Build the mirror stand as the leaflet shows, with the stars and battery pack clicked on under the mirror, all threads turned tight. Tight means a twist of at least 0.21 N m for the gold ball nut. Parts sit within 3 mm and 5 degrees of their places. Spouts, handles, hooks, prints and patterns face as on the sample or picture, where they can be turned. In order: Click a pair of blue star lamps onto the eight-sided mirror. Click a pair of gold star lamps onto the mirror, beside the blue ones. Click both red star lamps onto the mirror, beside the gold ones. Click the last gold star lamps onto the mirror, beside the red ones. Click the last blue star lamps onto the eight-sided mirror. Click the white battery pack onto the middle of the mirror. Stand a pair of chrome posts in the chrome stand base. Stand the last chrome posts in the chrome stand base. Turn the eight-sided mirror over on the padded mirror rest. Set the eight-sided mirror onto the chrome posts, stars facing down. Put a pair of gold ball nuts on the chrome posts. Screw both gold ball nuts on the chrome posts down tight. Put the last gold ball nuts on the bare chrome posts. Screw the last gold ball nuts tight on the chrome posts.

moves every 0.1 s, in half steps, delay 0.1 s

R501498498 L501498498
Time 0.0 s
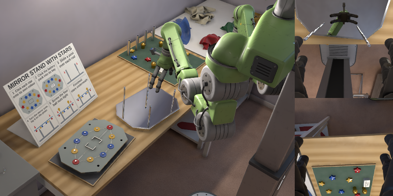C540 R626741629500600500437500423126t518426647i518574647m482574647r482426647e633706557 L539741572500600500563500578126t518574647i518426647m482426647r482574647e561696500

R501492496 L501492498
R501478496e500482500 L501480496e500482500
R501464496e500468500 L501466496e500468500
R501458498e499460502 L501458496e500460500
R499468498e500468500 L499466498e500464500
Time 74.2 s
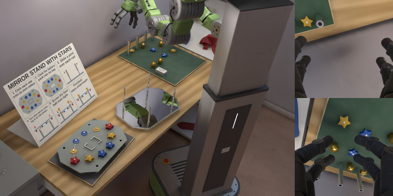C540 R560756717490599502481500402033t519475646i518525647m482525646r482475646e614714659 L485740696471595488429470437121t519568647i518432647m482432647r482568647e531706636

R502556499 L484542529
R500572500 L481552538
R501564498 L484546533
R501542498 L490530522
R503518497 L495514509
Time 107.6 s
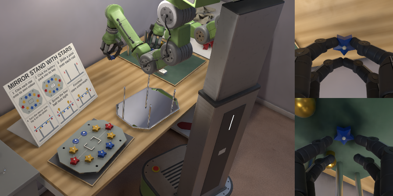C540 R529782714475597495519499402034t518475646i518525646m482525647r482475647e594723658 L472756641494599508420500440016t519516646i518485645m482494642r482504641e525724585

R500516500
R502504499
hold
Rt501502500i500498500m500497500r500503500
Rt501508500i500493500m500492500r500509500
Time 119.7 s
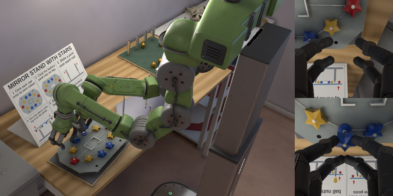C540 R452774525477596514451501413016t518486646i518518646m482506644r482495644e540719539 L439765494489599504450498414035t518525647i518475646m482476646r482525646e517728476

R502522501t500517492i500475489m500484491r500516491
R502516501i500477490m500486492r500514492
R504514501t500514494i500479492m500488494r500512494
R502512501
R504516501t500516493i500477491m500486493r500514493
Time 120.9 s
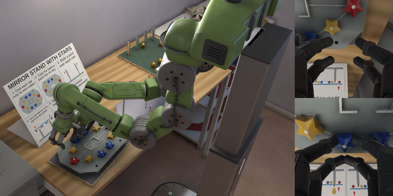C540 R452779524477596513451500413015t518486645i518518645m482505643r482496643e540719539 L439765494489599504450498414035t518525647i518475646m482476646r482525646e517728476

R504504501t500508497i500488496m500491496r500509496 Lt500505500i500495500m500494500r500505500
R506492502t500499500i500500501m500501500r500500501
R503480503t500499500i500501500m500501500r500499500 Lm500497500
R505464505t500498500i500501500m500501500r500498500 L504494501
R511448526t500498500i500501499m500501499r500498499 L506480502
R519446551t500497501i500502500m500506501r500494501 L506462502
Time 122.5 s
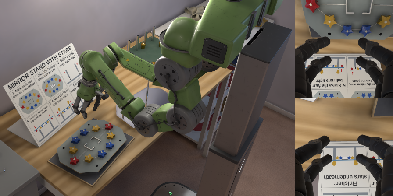C540 R468765580477596513452500413044t518470646i518530646m482529646r482471646e556728562 L461750530489599504449498414044t518530647i518470646m482470646r482530646e522720485

R535494612 L566498604
R535494612 L566498604
R533494609e502500521 L566498604502502499500e499480548
R533492609 L566500604
R533492611 L566500604
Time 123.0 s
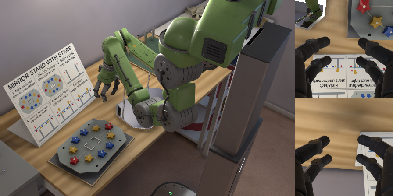C540 R475764607477596513451500413044t518470646i518530646m482529646r482470646e557728569 L476750556490599504449498414044t518530647i518470646m482470646r482530646e522718494

R533492611 L564498605
R533492609 L564498605
R533492609 L564500603503502497500
R533492605 L560506596
R530492594 L553514584
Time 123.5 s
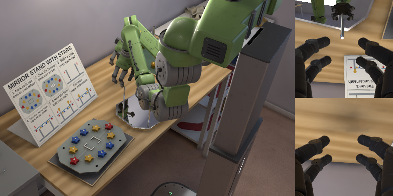C540 R484762637477596513452500413044t518470646i518530646m482529646r482470646e556724582 L493750584491599504448499415044t518530647i518470646m482470646r482530646e523714513

R522494569 L533524551
R513494541 L512528518
R506494516 L498520499
hold
hold
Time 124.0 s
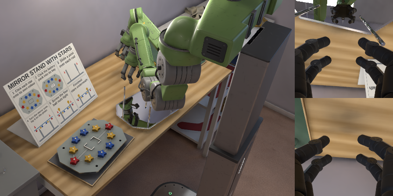C540 R489761654477596513451500413044t518470646i518530646m482529646r482470646e555719591 L501756596491600505448499415044t518530647i518470646m482470646r482530646e525713521

hold
hold
hold
R501498496
R500498494 L497500495
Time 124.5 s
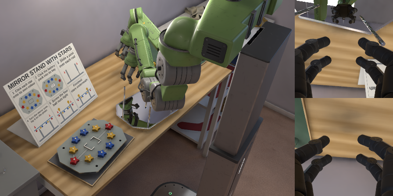C540 R489761654477596513451501413044t518470646i518530646m482529646r482470646e555719591 L501756596491599505448500415044t518530647i518470646m482470646r482530646e525714521

hold
hold
hold
hold
B501495499
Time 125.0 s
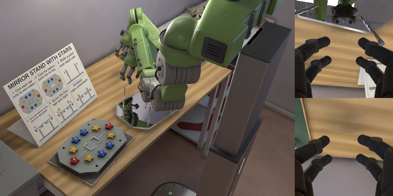C540 R489761654477596514451501413044t518470646i518530646m482529646r482470646e555719591 L500756596491599505448500415044t518530647i518470646m482470646r482530646e525714521

L501498496 B502486497
B503474494
B504465492
B506457490
B507451489
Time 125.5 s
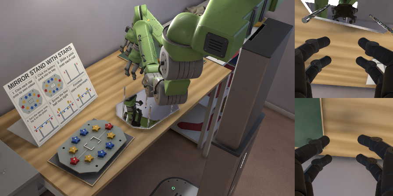C540 R496761666477596514450501414044t518470646i518530646m482529646r482470646e561719600 L507756608492599506446500416044t518530647i518470646m482470646r482530646e529714530

B507446487
B507444487
B507444487
B507445488
B507449488
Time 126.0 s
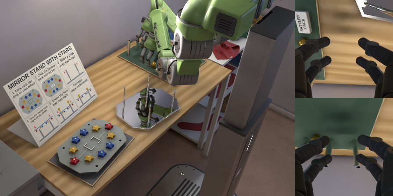C540 R519761700478596515445500416044t518470646i518530646m482529646r482470646e581719632 L527756641492599506442500419044t518530647i518470646m482470646r482530646e546714564

B506454489
B505462491
B504471493
B503481495
B501491498
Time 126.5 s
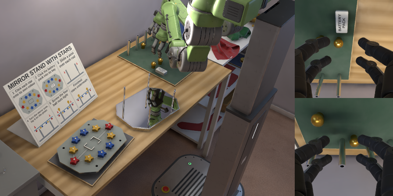C540 R533762719478596515443500418044t518470646i518530646m482529646r482470646e592719648 L539756660492599506439499420044t518530647i518470646m482470646r482530646e554714580

hold
hold
hold
hold
hold
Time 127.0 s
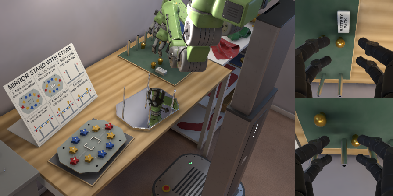C540 R533761718478596516443501418044t518470646i518530646m482529646r482470646e593719650 L539756660492599506439500421044t518530647i518470646m482470646r482530646e556714583

Re496512505 L502512501e499514504
L499528498
L497550497
R497494495 L496562501
L498558499
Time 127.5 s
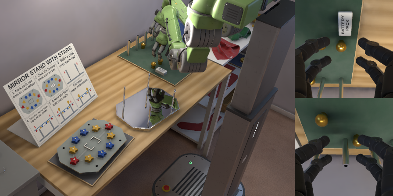C540 R533761719478596516443501418044t518470646i518530646m482529646r482470646e593721650 L539766661492600506439500421044t518530647i518470646m482470646r482530646e556718582

L500538500
L502518499
hold
hold
hold
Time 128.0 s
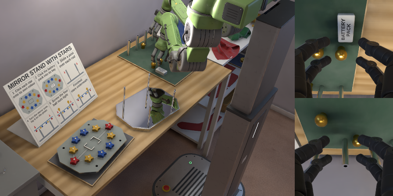C540 R533761719478596516443501418044t518470646i518530646m482529646r482470646e593721650 L539772661492600506439500421044t518530647i518470646m482470646r482530646e556719582

L499498498
hold
L499506498
L497522495
L497536495
L497546495500498500500
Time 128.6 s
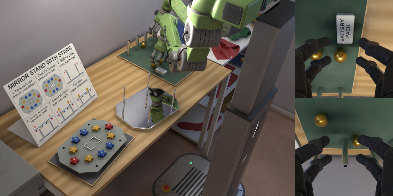C540 R533761719478596516443501418044t518470646i518530646m482529646r482470646e593721650 L538776661492600506439500421044t518530647i518470646m482470646r482530646e556720581

L497546495
L499540496
L501524496
L501510496
hold
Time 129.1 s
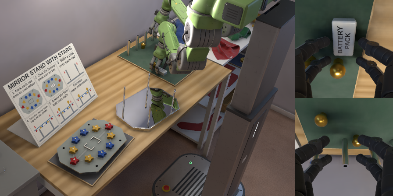C540 R533761719478596516443501418044t518470646i518530646m482529646r482470646e593721650 L538785661492600505440499420044t518530647i518470646m482470646r482530646e556722581

hold
Lt500494500i500505500m500505500r500495500
Lt500489500i500511500m500511500r500489500
Lt500488500i500512500m500511500r500489500
Lt500488500i500512500m500512500r500489500
Lt500491497i500513496m500510497r500490497
